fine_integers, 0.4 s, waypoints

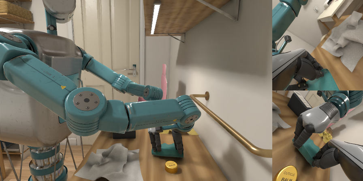R 607 -105 40, 14 4 -99, 0 100 4, 0, tips 14 38 126, 21 51 126, 4 50 126. L 520 -104 40, 14 -3 -99, -1 100 -3, 0, tips 14 -34 125, 21 -48 125, 4 -50 126. Base. Camera 480 -686 378, -6 98 -19, 100 6 0
60724,-10454,4032,-34,30005,566,0,1438,3784,12557,2101,5051,12563,444,4994,12565,51976,-10369,3977,-111,30002,-412,0,1392,-3444,12539,2125,-4815,12482,438,-4983,12621,0,0,0

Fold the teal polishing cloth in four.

60750,-12431,2344,-30,29997,556,0,1648,5321,12076,2073,4282,12278,452,4706,12417,51962,-12470,2226,-120,29983,-422,0,1563,-5010,12057,2034,-4168,12169,444,-4481,12370,-8,4,0
